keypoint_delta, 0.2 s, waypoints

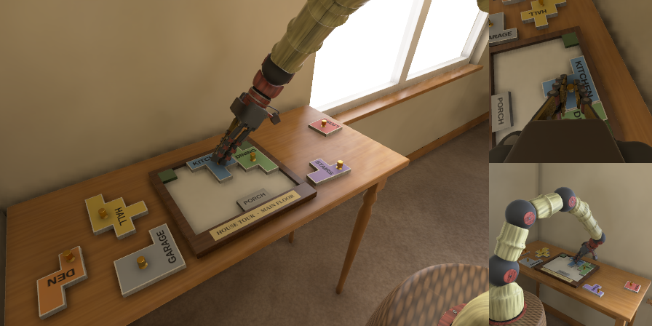R -80 474 658, -57 80 -19, -32 0 95, 15. Camera 526, -1 61 79, 100 2 0

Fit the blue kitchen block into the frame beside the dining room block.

R500500500505500486495500515
